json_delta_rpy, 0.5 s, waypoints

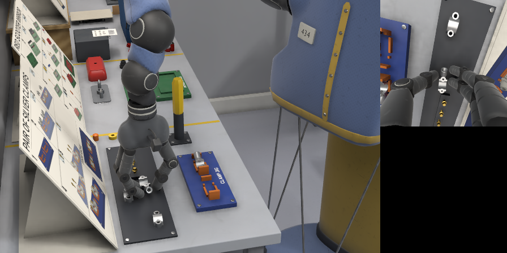R 693 0 27, 0 1 -100, 96 -27 0, 23, tips 0 -23 177, 15 22 178, -15 22 178. Base. Camera 1287 977 813, -52 -70 -49, -80 60 -2

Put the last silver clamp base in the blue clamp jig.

{"arm": {"position": {"x": 0.1, "y": -0.1, "z": -0.7}, "grip": 0.00, "thumb": {"thumb_x": 0.0, "thumb_y": 5.4, "thumb_z": -0.7}, "index": {"index_x": 0.0, "index_y": -6.4, "index_z": -0.7}, "middle": {"middle_x": 0.0, "middle_y": -5.4, "middle_z": -0.8}}}
